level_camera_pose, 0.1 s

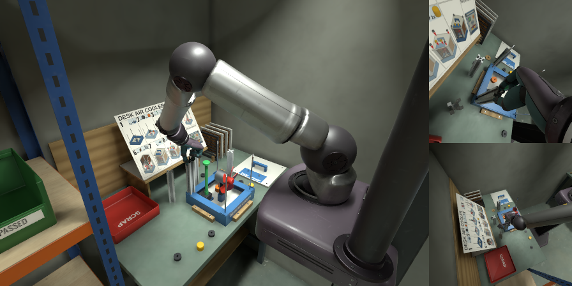R -97 513 828, -4 100 0, 69 3 72, 3, tips 16 32 124, 16 56 126, 6 45 63, -10 43 56, -22 42 51. Base. Camera 735, 0 46 89, 100 -1 0
R476628457496600500569503572003t500500500i500500500m500500500r500500500l500500500 B500500500

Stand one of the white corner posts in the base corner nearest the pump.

R476630457496600500569503572000t501514496i502486495m500499500r500499500l501499500
